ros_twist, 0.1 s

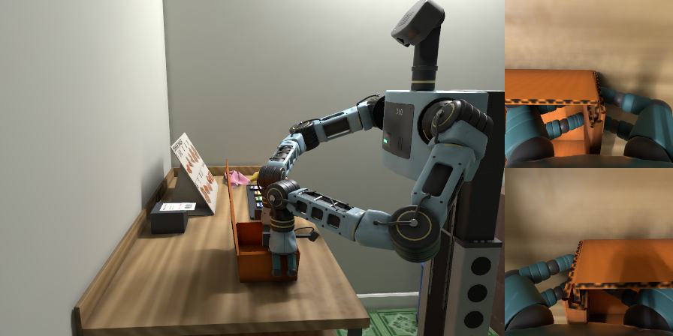R 461 -33 -4, 0 1 -100, -3 100 1, 28, tips 19 -22 109, 19 22 109, -19 22 109, -19 -22 109. L 454 178 6, 1 0 -100, -3 100 0, 10, tips 19 14 106, 19 -12 104, -19 -12 104, -19 14 104. Base. Camera 555 1059 490, -3 -98 -22, -100 4 -1

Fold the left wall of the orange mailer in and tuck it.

right_twist: {linear: {x: 0.001, y: 0.003, z: 0.016}, angular: {x: 0.00, y: 0.00, z: 0.00}}
right_gripper: {position: 0.038}
right_thumb: {thumb_x: 0.000, thumb_y: 0.000, thumb_z: 0.000}
right_index: {index_x: 0.000, index_y: 0.000, index_z: 0.000}
right_middle: {middle_x: 0.000, middle_y: 0.000, middle_z: 0.000}
right_ring: {ring_x: 0.000, ring_y: 0.000, ring_z: 0.000}
left_twist: {linear: {x: -0.008, y: 0.012, z: -0.002}, angular: {x: 0.00, y: 0.00, z: 0.00}}
left_gripper: {position: 0.010}
left_thumb: {thumb_x: 0.000, thumb_y: 0.000, thumb_z: 0.000}
left_index: {index_x: 0.000, index_y: 0.000, index_z: 0.000}
left_middle: {middle_x: 0.000, middle_y: 0.000, middle_z: 0.000}
left_ring: {ring_x: 0.000, ring_y: 0.000, ring_z: 0.000}
cmd_vel: {linear: {x: 0.000, y: 0.000}, angular: {z: 0.00}}
